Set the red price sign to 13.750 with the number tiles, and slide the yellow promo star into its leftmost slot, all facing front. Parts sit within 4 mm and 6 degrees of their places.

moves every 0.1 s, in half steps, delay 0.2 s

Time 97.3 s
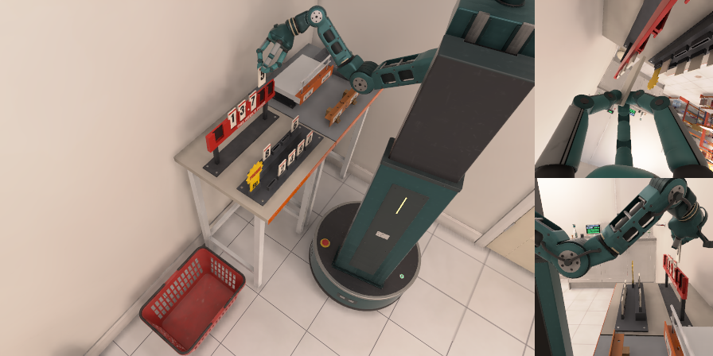C555 R504702510449560439578502437001t500488652i506504650m494503652e592701500

R500512500i486488489m515486487
Ri486488489m515486487
Ri486488489m515485487
Ri486488489m515485487
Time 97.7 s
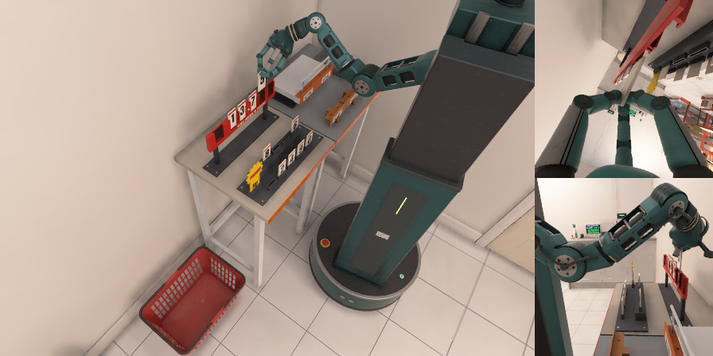C555 R504706511448560439577503436001t500488652i506504650m494503652e594704500

Ri486488489m514485487
R499502498502498499500i486488489m514485487
R499506496506498500500i486488489m514485487
R499510498i486488490m514485488
R500514500i487488490m514485488
R502520501i487488490m514485488
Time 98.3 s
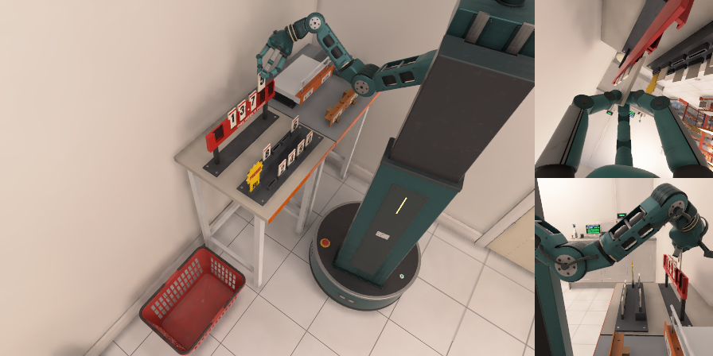C555 R503707510449561440578504437001t500488652i506504650m494503651e594704499

R502526501i487488490m514485488
R500534500i487488490m514485488
R500540500t500519489i487488490m513484488
R500542500i487488490m513484488
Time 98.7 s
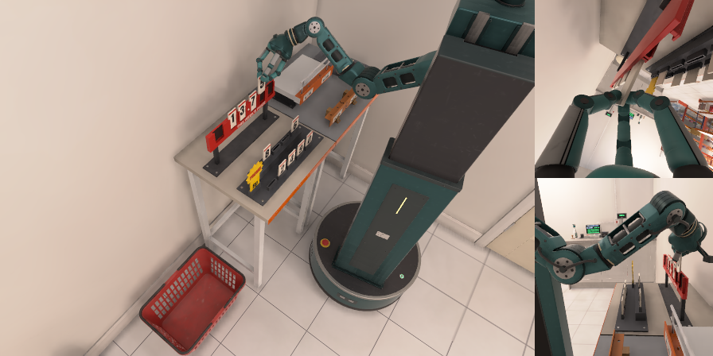C555 R504711510448562440578504437001t500488652i506504650m494503651e595706498

R500538500i487488490m513484488
R500526500i487488490m513484488
R500516500i488488490m513484488
R500508500i488488490m513484488
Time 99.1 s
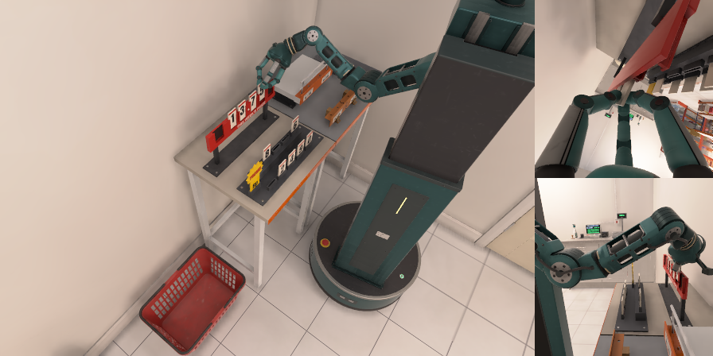C555 R503720510449562440578504437001t500488652i506504650m494503651e597708497

Ri488488490m513484488
Ri488488490m513484488
Ri488487490m512484488
Rt500514492i491491493m510488492
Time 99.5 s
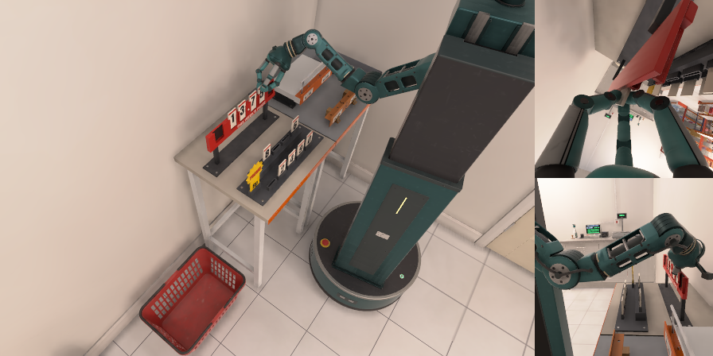C555 R503722510448562440578504437001t500488652i506504650m494503651e597709497

R502498501t500505498i497497498m503496498
Rt500499500i501500500m499500500
R500498500t500499500i501501500
R500496500t500499500i502501500m499501500
R500482500t500499499m498501499
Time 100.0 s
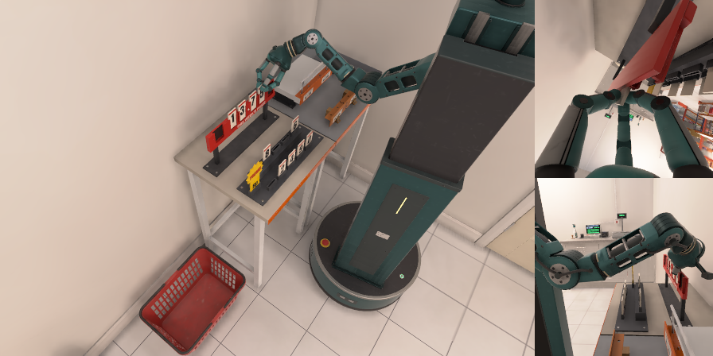C555 R504722510448562441578504437004t500486653i507504651m493504652e597709497

R502468499t500495499i505503500m493504500
R515462492t500493499i509505501m489506500
R530464482m491505501
R556476466501500498500t500499500
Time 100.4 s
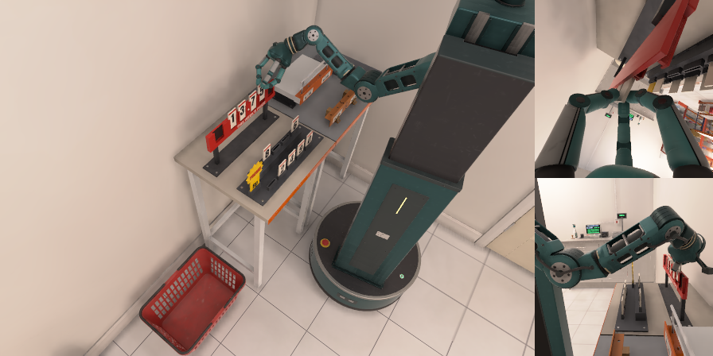C555 R504717510448562441577504437012t500482652i510506651m489506651e597708497

R578490454501498496500i502501501
R589506447501498496500
R591518446502496494500
R591530447502496494500
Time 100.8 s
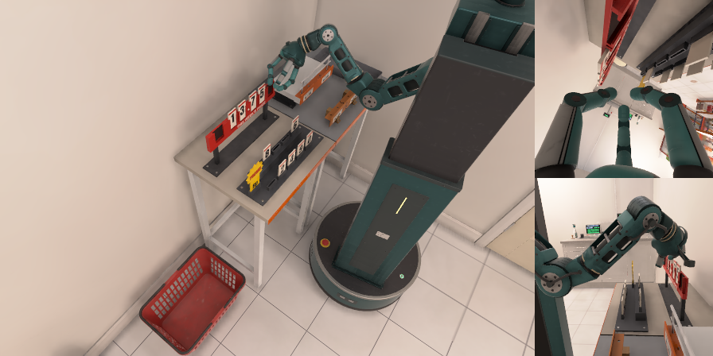C555 R517713502449563441578504437024t500479652i517510652m482510652e602714494

R586540450502496494500
R581554451502496494500
R576564456502496494500
R566576461502496494500
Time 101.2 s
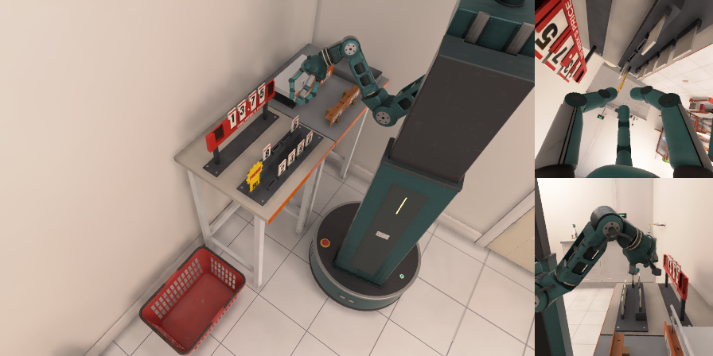C555 R536720491452566442579502438024t500480652i517510652m482510652e615725484

R551584469
R532588482
R515586492
R505572497501500498500
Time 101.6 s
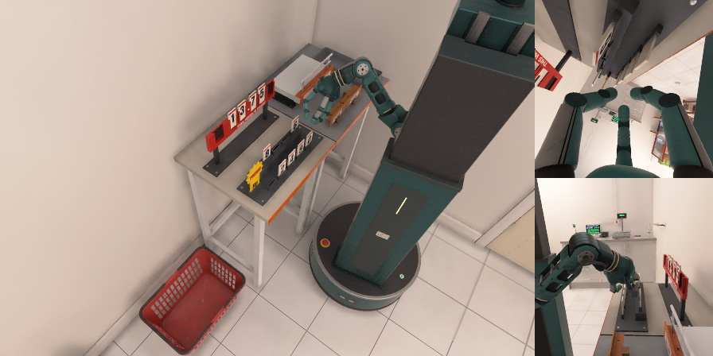C555 R549737483455568442580501440024t500480652i517510652m482510652e631732472

R500558500
R500540500
R500524500
R500512500
